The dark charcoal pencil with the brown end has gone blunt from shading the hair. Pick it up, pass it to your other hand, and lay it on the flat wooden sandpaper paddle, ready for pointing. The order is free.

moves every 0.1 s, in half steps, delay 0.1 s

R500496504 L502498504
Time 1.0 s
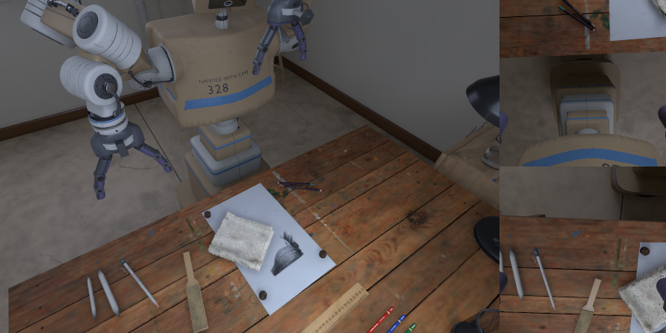C545 R442614347500600500584500554126t500426646i500574647e411545392 L524578416500600500416500446126t500575646i500426647e545539472

hold
L500498504
hold
hold
R502498502
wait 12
Rt500501500i500499500 L502498504t500499500i500501500
R506498506498498498500t500512500i500488500 L506500502500496504500t500488500i500512500
R512502507498496496500 L510502501501492508500i500512500
R521504509496494494500t500510499i500490499 L518504499501484516500t500490500i500511500
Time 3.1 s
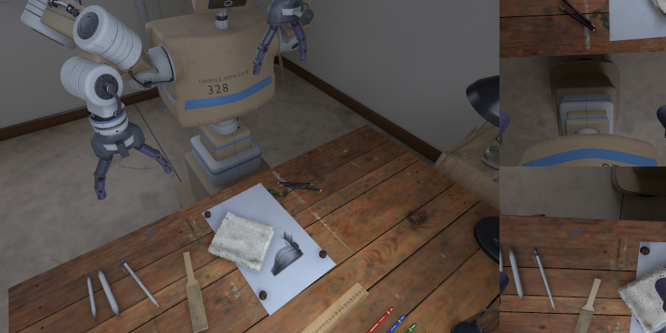C545 R443614347501600500584500554124t500429647i500570647e410545392 L524578416499600500416500446124t500571646i500430647e545539472

R531508510497492492500t500507499i500490499 L526506496503478522500t500493500i500511500
R537508512497492490500t500506500i500489500 L530508496502474526500t500494500i500511500
R537510512497492488500t500506500i500488500 L530508494502474526500t500494500i500511500
R537512512495490488500t500506500i500488498 L530508494504472526500t500494499i500511499
R535512512495490488500t500507500i500488494 L530508494504472526500t500493500i500511495
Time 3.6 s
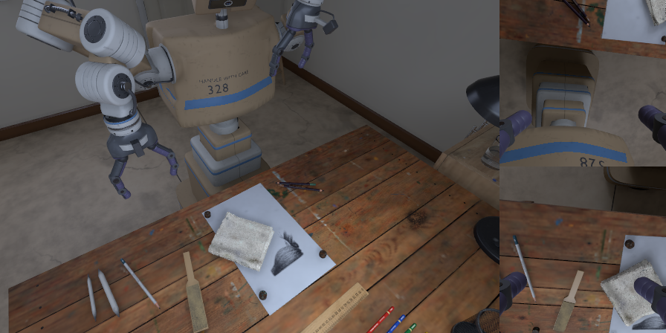C545 R451617349509600497580494560088t500445646i500550647e406547390 L531580414478598501431485429089t500555646i500450647e558541473

R537510512497490488500t500508500i500487488 L530510496504472528500t500493500i500512490
R537510512497490488500t500508499i500487486 L530508496502472528500t500492499i500513485
R537510510495490488500t500508496i500489490 L530510496502474526500t500492496i500511488
R535510512495492488500t500508492i500490495 L530512494502474524500t500492493i500510494
R529508510497492490500t500509490i500491499 L531522490503476522500t500492490i500510498
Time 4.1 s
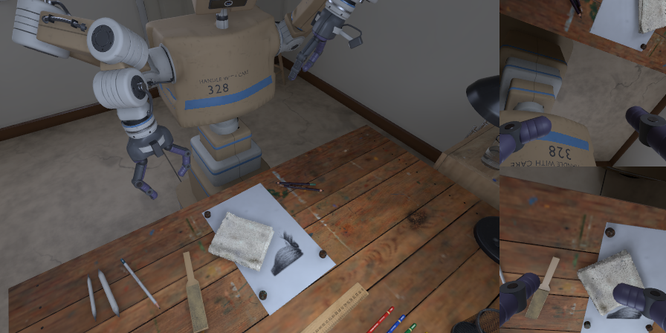C545 R460621351519598495574490567058t500456645i500530632e403550389 L537582411457590496453475415059t500544645i500469632e568543476

R523506510499492492500t500512488i500495499 L529538486503480518500t500488488i500512500
R516502507t500510492i500495500 L529562480505484512500t500490491i500505500e520510503
R508500505t500507496 L532580476506490506500t500492495i500505500e512510499
Rt500505499 L534594472504492500500t500495499e513520485
Rt500505500 L534598470504492498500t500495500
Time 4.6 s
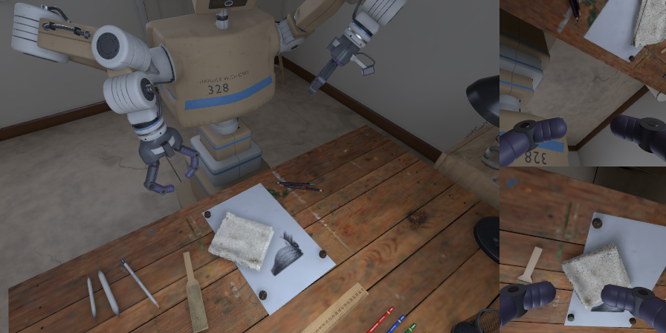C545 R466623352524597494570487570033t500472631i500521631e402552388 L544595406445583492472473408032t500529630i500480631e575546477

Rt500504500 L532600470504492498500t500494500
Rt500505498i500496498 L532598470504494498500t500493500
R500496504498500500500t500504500i500499500 L532598470504494498500
Rt500502499i500495498 L530598470504492500500t500496500
Rt500501501i500502501 L530598470504492500500t500500498i500504498
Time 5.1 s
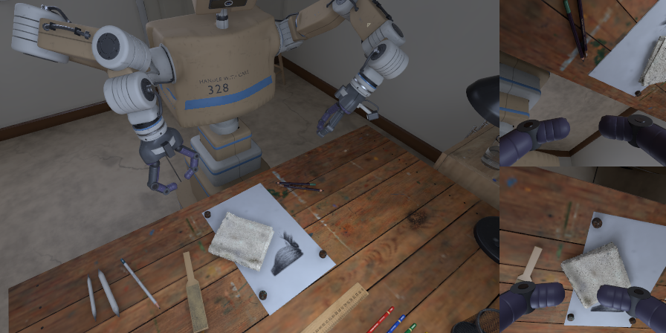C545 R466623352524597494570487570023t500479629i500518630e402552388 L553621397446584493477478405021t500520630i500482631e578557468

Ri500502501 L532600468504492498500t500499500i500501500
L532596470504494498500t500499500
L528588474504494500500i500498501
L521570479504494500500i500499500
L513546487
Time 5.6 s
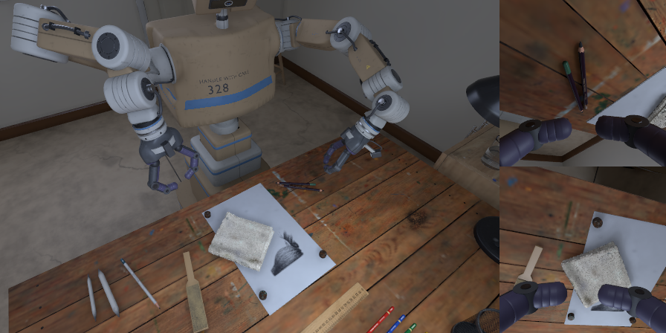C545 R466623352525597494570487571023t500480630i500520631e402552388 L561647389446584494483483403018t500518630i500484631e578579457

L506520496
hold
hold
hold
L500496504
hold
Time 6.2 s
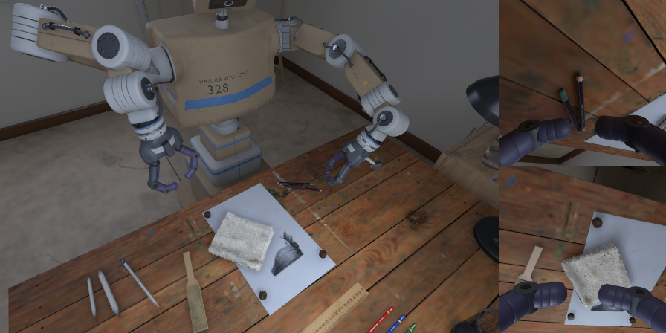C545 R466623352524597494570487571023t500480630i500520631e402552388 L563653386446584494485483403018t500518630i500483630e576587454

R500494504
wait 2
R502496504
hold
L500498506
R500498504 L496506506500498500500
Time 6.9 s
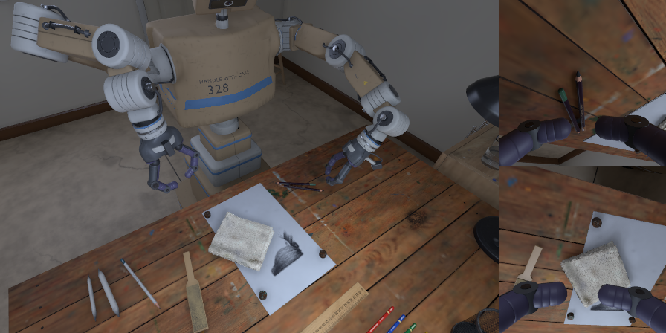C545 R466622353524597494570487571023t500480630i500520631e402552388 L563653386446584494485483403018t500518630i500483630e576587454

L492516505
L486532503
L482544503
L482544503
L484540503
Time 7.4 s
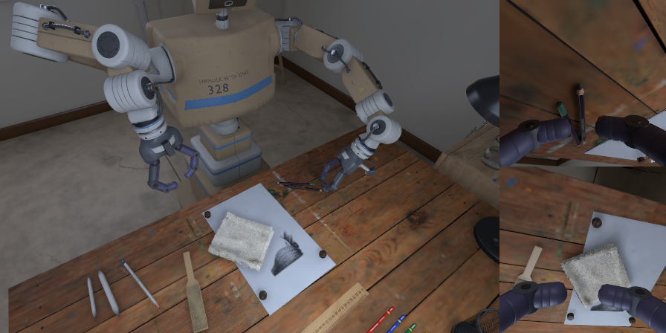C545 R466622353524597494570487571023t500480630i500520631e402552388 L560661386446584494486484402018t500518630i500483630e575590453

L488530503
L492522505
L496514506
L496510506
hold
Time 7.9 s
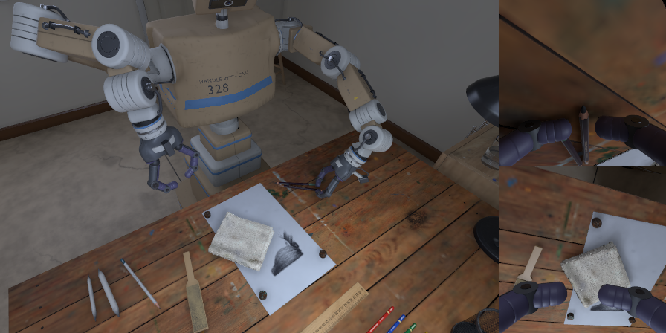C545 R466622353525597494570487571023t500480630i500520631e402552388 L558667386446584494485484402017t500518630i500484629e574595452

Li500498503
hold
Li500498504
Lt500495500i500502503
hold
Lt500495500i500503502
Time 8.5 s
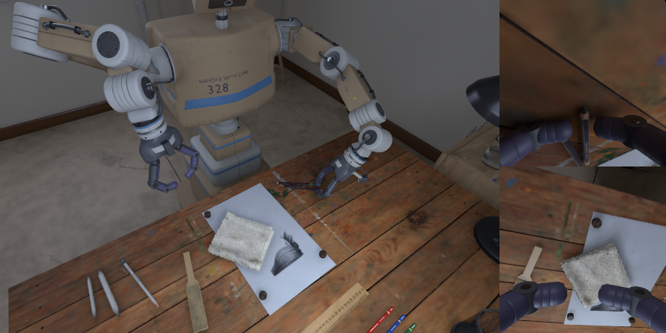C545 R466622353524597494570487571023t500480630i500520631e402552388 L558668386446584494486484402013t500515630i500485629e573595452

Lt500497500i500503502
Lt500497500
Lt500497500i500502502
Lt500496500i500502503
Lt500496500
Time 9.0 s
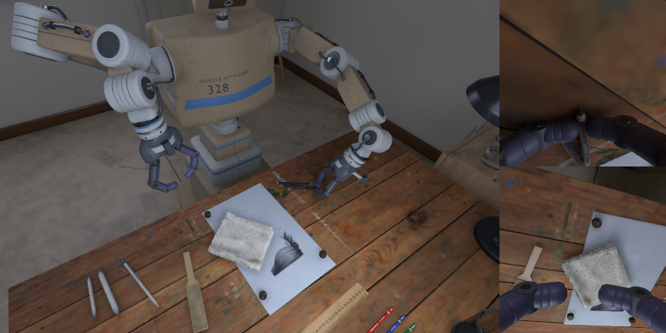C545 R466622353524597494570487571023t500480630i500520631e402552388 L558668386446584494486484402003t500510630i500489628e573595452

Lt500500499i500499501
Lt500498497i500504499
Lt500495495i500508496
Lt500493496i500509496
hold
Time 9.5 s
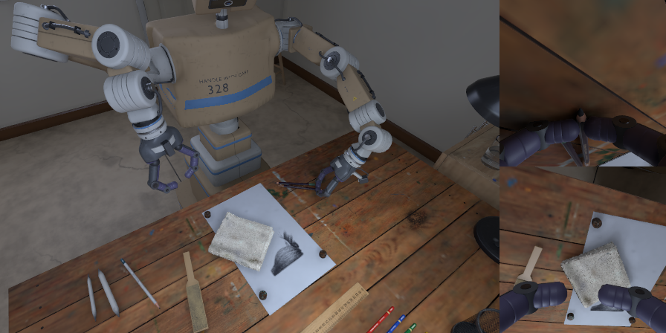C545 R466622353524597494570487571023t500480630i500520631e402552388 L558668386446584494486484402003t500509630i500490628e574595452

hold
L498502504i500510496
L498498504t500493495
L498492504
L500480504
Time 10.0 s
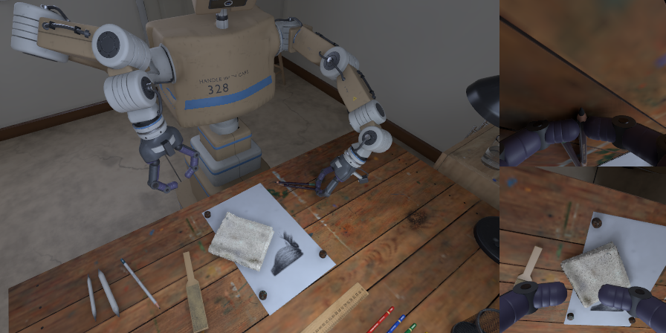C545 R466622353524597494570487571023t500480630i500520631e402552388 L558668386446584494486484402002t500509630i500490628e573595452

L502466506t500494496i500508496
L508450507t500496497i500505498
L512440507t500497498i500504499
L512442507
L508454507i500504498
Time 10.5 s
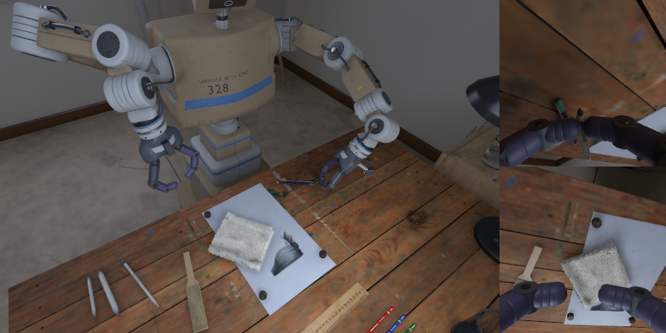C545 R466622353524597494570487571023t500480630i500520631e402552388 L560657386446584494486483402002t500509630i500490630e575589453

L506472506i500505497
hold
hold
hold
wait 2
L497496508
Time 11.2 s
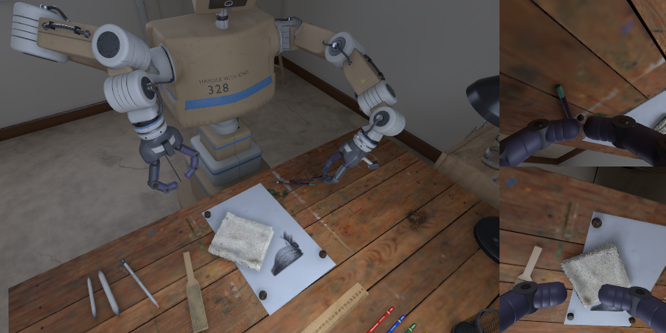C545 R466622353524597494570487571023t500480630i500520631e402552388 L561653386446584494486483402002t500509630i500490630e576586454

L497496510
hold
hold
R502498504 L498496504
R511500509502496496500 L488494503498502502500
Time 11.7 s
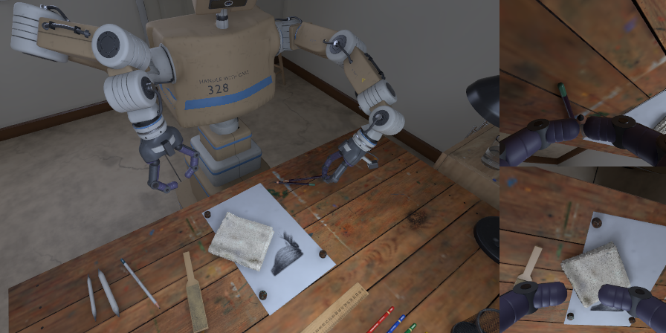C545 R466622353524597494570487571023t500480630i500520631e402552388 L560653387446584494486484402002t500509630i500490630e576584455

R525504518502492494500 L474490498494506506500
R542510531503484488500 L452486493487512513500
R559516542505478482500 L433484490483516519500
R569520547507474480500 L421480485481518521500
R575522551507474478500 L415478482480518523500
